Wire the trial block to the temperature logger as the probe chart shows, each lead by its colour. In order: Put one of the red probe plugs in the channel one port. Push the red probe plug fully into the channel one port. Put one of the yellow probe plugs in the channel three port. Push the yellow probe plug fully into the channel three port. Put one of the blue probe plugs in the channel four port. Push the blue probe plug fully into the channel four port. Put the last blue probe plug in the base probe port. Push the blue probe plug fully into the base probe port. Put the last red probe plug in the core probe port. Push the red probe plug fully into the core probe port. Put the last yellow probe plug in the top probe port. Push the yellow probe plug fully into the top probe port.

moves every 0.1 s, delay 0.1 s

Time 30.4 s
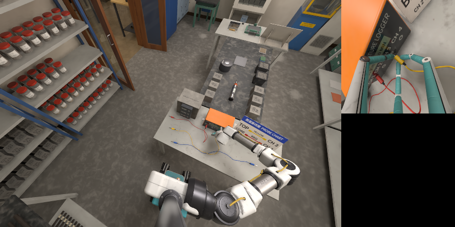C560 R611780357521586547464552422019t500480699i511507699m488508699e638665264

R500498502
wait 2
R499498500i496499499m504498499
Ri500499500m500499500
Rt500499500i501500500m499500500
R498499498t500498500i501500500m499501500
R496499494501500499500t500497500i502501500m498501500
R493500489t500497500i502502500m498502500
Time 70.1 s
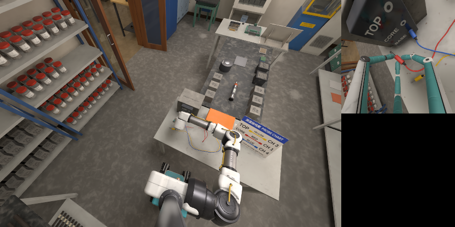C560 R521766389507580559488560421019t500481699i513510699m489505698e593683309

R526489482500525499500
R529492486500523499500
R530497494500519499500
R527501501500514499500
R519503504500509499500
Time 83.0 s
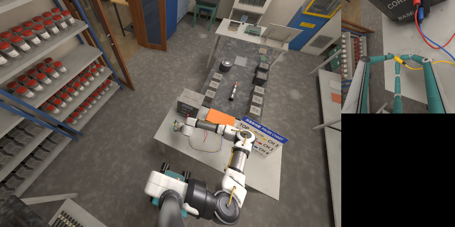C560 R513768373476581553532558425018t500480700i511507699m487505699e606672305

R510473503500525499500e493497506
R511474503500525499500e491495508
R513475505500525499500e490493509
R514476505500525499500
R516477507500525500500
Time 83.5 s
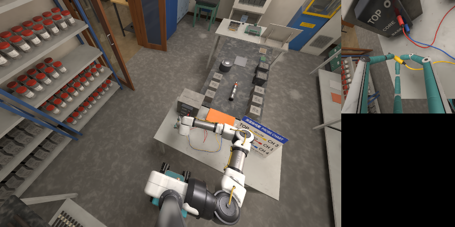C560 R519758375495582558506558419018t500480700i511507699m487505699e603672307

R518478509500526499500
R520479512500526500500
R521483515500525499500
R523486519500524499500
R522493521500520499500
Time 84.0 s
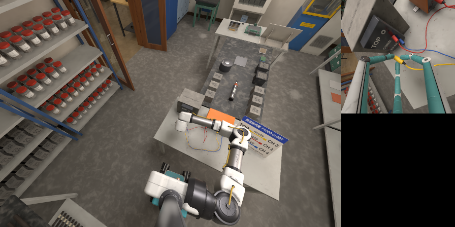C560 R528750379515582556478558421018t500480700i511507699m487505699e599670310

R519497521500515500500
R513500515
R507500509501504500500
hold
hold
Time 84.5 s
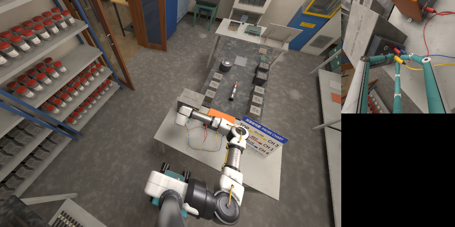C560 R536749385525582552463557427018t500480700i511507699m487505699e596671311

hold
hold
hold
R500498501498502500500
R501498504497504501500
R502498507496506502500
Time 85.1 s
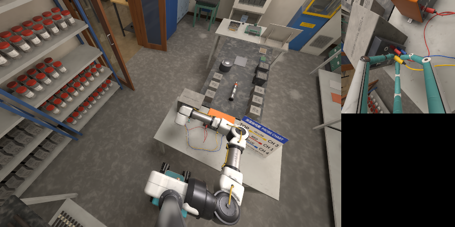C560 R536749386526582551462557427018t500480700i511507699m487505699e596671311

R502498508495507502500
R502498507495507502500
R502498507496506502500
R503498507497504501500
R503499507498503501500
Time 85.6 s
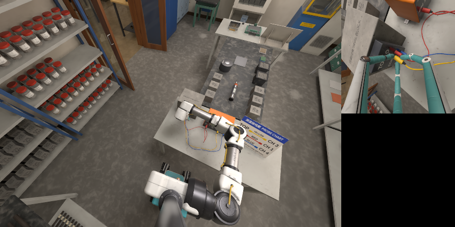C560 R538749388528585544455552428018t500480700i511507699m487505699e594671313

R503499507
R503499508
R503499509
R503498509
R502498506
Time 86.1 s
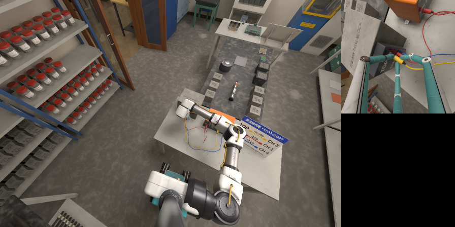C560 R540749392528586542453550428018t500480700i511507699m488505699e593671313

hold
hold
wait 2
R500499500i495498499m504499499
R499499499i500500501m500499500
Rt500499500i501501500m499500500
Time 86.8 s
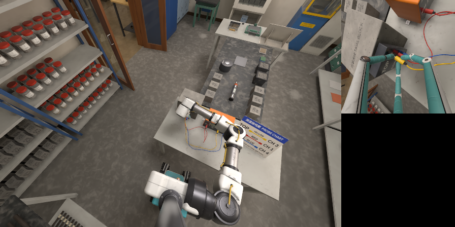C560 R540749393528586542453550427020t500480700i512509699m488508699e593671314

R498500498t500498500i501501500m499501500
R496500494501499499500t500497500i502501499m498501500
R494500489502497498500t500497500i502502500m498502500
R490500481504495498500t500499500i503502500m497502500
R487500475505493497500t500501500i504501500m496502500
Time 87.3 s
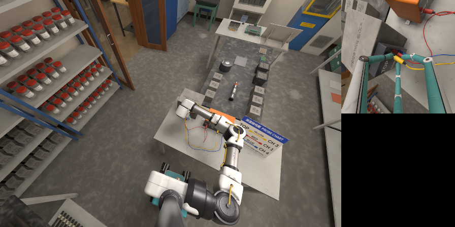C560 R539749391528586543454551428026t500477700i514510699m485509700e593671313

R486500473505493497500
R487501474505493497500e506498497
R490504481i501500500
R493507488502497499500
R496507495
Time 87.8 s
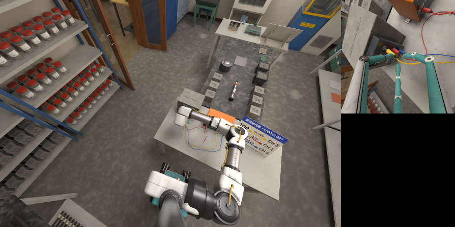C560 R535750383527582551462558428031t500478700i518511699m481511700e596671312

R498507500
R500504502
R501502504
R502498504
R502495504
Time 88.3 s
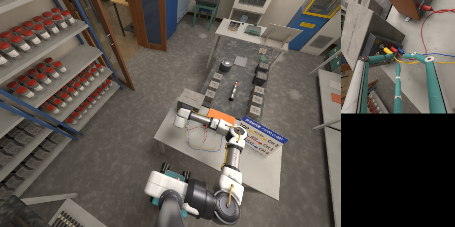C560 R535752383526581552463558427031t500478699i519511700m481511700e596672312

R502494504t500499500
R502494505t500497501
R502496506
R503497507t500494502
R504498508
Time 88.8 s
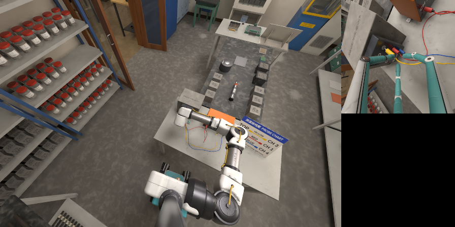C560 R536751384526581552463558427028t500483698i519511700m481511700e596671312

R504499509t500492502
R505499510t500492502
R506499511t500490502
R507500512t500488503
R508501513t500485503
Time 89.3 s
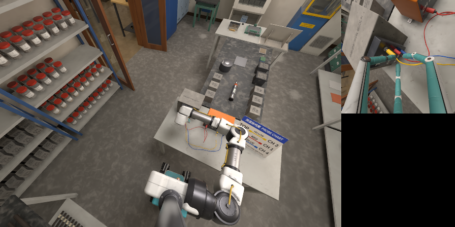C560 R537750387526582551463558427026t500486698i519511700m481511700e597671312

R507501512t500482504
Rt500478505
Rt500475507
Rt500472507
Rt500470508
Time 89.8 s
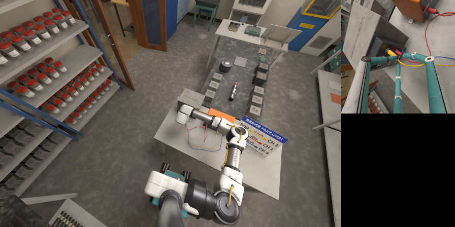C560 R538750389526582551463558427024t500489696i519511700m481511700e597671313

Rt500472506
hold
Rt500476504
Rt500475504
hold
R504500506t500473504i502501500m498501500
R502499502t500468503i507503500m494504500
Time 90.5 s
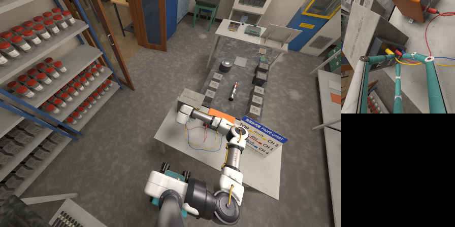C560 R538751389526582551463558427029t500481699i519511700m481511700e597671313

R499497495t500469503m494504500
R494489486
R490477478
R482464467t500506499
R480451463t500518498
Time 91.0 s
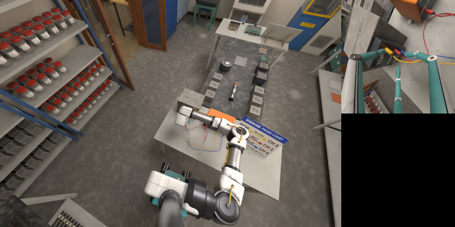C560 R536747383526581552463558427059t500451702i525514700m475515700e597670311

R477447458t500517498e498475506
R476451455e495476507
R477459457
R481469463t500501500
R487480475
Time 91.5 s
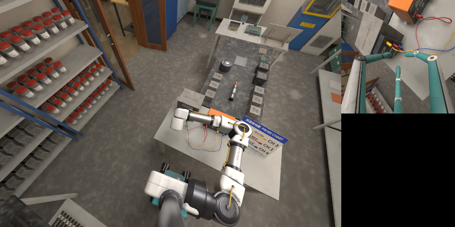C560 R527728366526581552463558428046t500470699i525514700m475515700e595661314

hold
hold
hold
hold
hold
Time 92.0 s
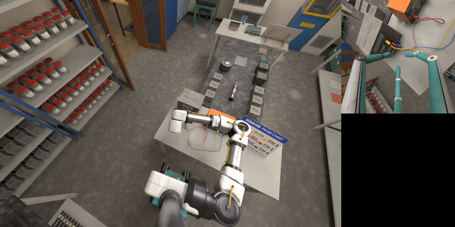C560 R526725363526581552463558427046t500471699i525514700m475515700e594660315

hold
hold
hold
hold
hold
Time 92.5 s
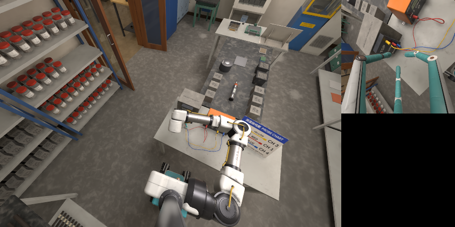C560 R526725363526581552463558427046t500471699i525514700m475515700e594660315

done
